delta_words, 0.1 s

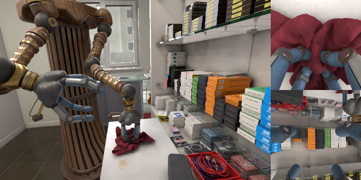R -160 159 488, 82 47 32, 5 -63 78, 109, tips 0 -65 179, 64 0 179, 0 64 179, -64 0 179. L -45 478 743, 0 100 0, -78 0 63, 16, tips 0 19 178, 22 0 179, 1 -17 180, -20 1 180. Camera 1273, -1 24 97, 100 4 0

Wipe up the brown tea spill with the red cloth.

R right 0 open 1i500500500m500500500r500500500 L down 1 close 15t500492496i486500493m499515492r514499493
